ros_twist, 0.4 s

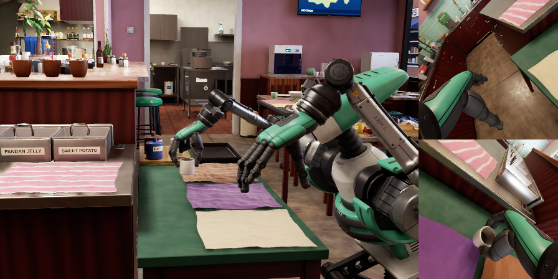R 584 -286 83, 0 2 -100, 100 -9 0, 41, tips 15 17 124, 24 74 125, 7 72 125, -10 43 56, -22 42 50. L 480 358 195, 0 0 -100, -100 0 0, 96, tips 15 12 123, 21 -106 124, 4 -106 125, -13 -107 122, -28 -104 102. Base. Camera 715 1188 432, -13 -97 -18, -99 13 2

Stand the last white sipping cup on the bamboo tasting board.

right_twist: {linear: {x: -0.018, y: -0.219, z: 0.004}, angular: {x: 0.00, y: 0.01, z: -0.17}}
right_gripper: {position: 0.026}
right_thumb: {thumb_x: 0.000, thumb_y: 0.000, thumb_z: 0.000}
right_index: {index_x: 0.000, index_y: 0.000, index_z: 0.000}
right_middle: {middle_x: 0.000, middle_y: 0.000, middle_z: 0.000}
right_ring: {ring_x: 0.000, ring_y: 0.000, ring_z: 0.000}
right_little: {little_x: 0.000, little_y: 0.000, little_z: 0.000}
left_twist: {linear: {x: 0.000, y: 0.000, z: 0.000}, angular: {x: 0.00, y: 0.00, z: 0.00}}
left_gripper: {position: 0.096}
left_thumb: {thumb_x: 0.000, thumb_y: 0.000, thumb_z: 0.000}
left_index: {index_x: 0.000, index_y: 0.000, index_z: 0.000}
left_middle: {middle_x: 0.000, middle_y: 0.000, middle_z: 0.000}
left_ring: {ring_x: 0.000, ring_y: 0.000, ring_z: 0.000}
left_little: {little_x: 0.000, little_y: 0.000, little_z: 0.000}
cmd_vel: {linear: {x: 0.000, y: 0.000}, angular: {z: 0.000}}
